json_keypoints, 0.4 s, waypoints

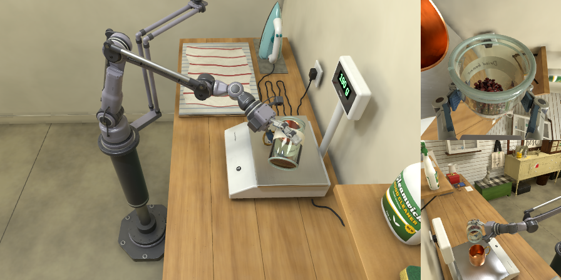R 630 233 239, 94 -1 -35, 34 -16 93, 86. Camera 872 -368 952, -45 48 -75, 73 69 0
{"arm": {"points": [517.2, 235.1, 280.3, 611.9, 241.8, 189.8, 647.7, 225.1, 288.0]}}

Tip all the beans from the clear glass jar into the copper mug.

{"arm": {"points": [507.8, 259.7, 274.1, 614.7, 244.1, 205.1, 634.4, 253.4, 292.4]}}
